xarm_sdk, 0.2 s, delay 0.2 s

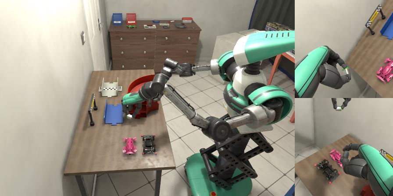R 534 32 1088, -7 34 -94, 91 40 8, 0, tips 33 78 95, 29 109 121, 5 41 64, -10 37 59, -22 37 55. L 686 212 1169, 12 7 -99, -92 39 -9, 8, tips 15 -30 124, 16 -62 126, 7 -45 63, -10 -43 56, -22 -41 51. Base. Camera 669 899 1763, -7 -80 -59, -100 7 2
right.set_servo_cartesian([534.0, 32.0, 1088.4, 175.4, -19.8, 115.0])
right.set_gripper_position(0)
right.move_thumb(32.6, 77.8, 94.7)
right.move_index(29.1, 109.3, 121.4)
right.move_middle(5.5, 40.6, 64.3)
right.move_ring(-10.0, 37.3, 59.1)
right.move_little(-21.9, 37.0, 54.5)
left.set_servo_cartesian([685.9, 212.4, 1168.7, -175.0, 6.6, -112.5])
left.set_gripper_position(71)
left.move_thumb(15.3, -30.4, 124.3)
left.move_index(15.6, -62.0, 125.5)
left.move_middle(6.8, -44.7, 62.9)
left.move_ring(-10.1, -43.0, 56.4)
left.move_little(-21.7, -41.3, 51.3)
base.move(0.0, 0.0, 0.0)

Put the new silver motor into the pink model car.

right.set_servo_cartesian([542.1, 25.5, 992.7, 175.5, -19.8, 115.9])
right.move_thumb(32.5, 78.0, 94.5)
right.move_index(29.2, 109.4, 121.3)
right.move_middle(5.5, 40.6, 64.2)
right.move_ring(-9.8, 37.1, 59.3)
right.move_little(-21.7, 37.0, 54.5)
left.set_servo_cartesian([655.8, 191.0, 1087.9, -176.2, 7.1, -104.3])
left.set_gripper_position(0)
left.move_thumb(20.0, -65.6, 108.4)
left.move_index(22.2, -27.1, 107.6)
left.move_ring(-10.6, -42.6, 56.0)
left.move_little(-21.3, -41.3, 51.3)
base.move(0.0, 0.1, 0.0)
